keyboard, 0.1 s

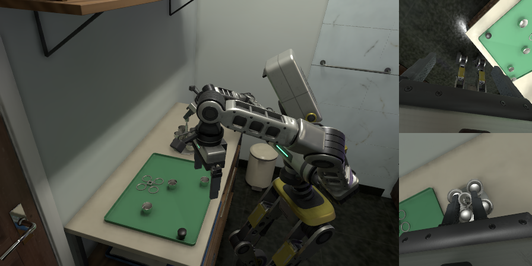R -34 665 1270, -51 81 30, 50 0 87, 23. L 37 467 540, 0 100 0, -33 0 95, 110. Base. Camera 869, 2 52 86, 100 -5 0

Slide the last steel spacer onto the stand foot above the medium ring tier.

R> f4 x10
